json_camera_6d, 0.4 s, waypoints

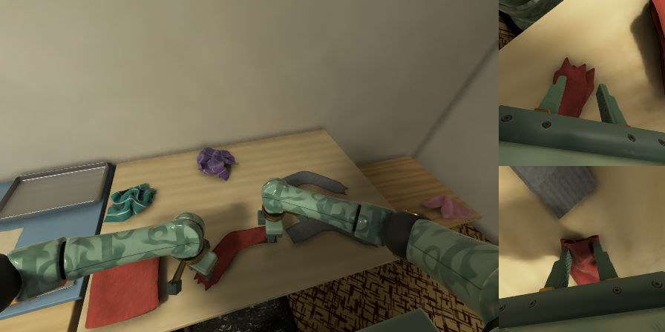R 70 223 714, -1 71 70, 2 70 -71, 35. L -137 293 602, 0 71 70, -88 -34 34, 48. Base. Head -15 45. Camera 1458, 0 -71 -71
{"right": {"position": [0.070, 0.223, 0.714], "rotation": [1.000, -0.008, 0.017, 0.018, 0.703, -0.711], "gripper": 0.035}, "left": {"position": [-0.137, 0.293, 0.602], "rotation": [-0.475, 0.617, -0.627, -0.880, -0.336, 0.337], "gripper": 0.048}, "base": [0.000, 0.000, 0.000], "head": [-0.260, 0.787]}

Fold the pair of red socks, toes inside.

{"right": {"position": [0.071, 0.224, 0.716], "rotation": [1.000, -0.015, 0.012, 0.019, 0.703, -0.711], "gripper": 0.045}, "left": {"position": [-0.145, 0.282, 0.599], "rotation": [-0.709, 0.495, -0.502, -0.705, -0.501, 0.502], "gripper": 0.048}, "base": [0.000, 0.000, 0.000], "head": [-0.260, 0.787]}
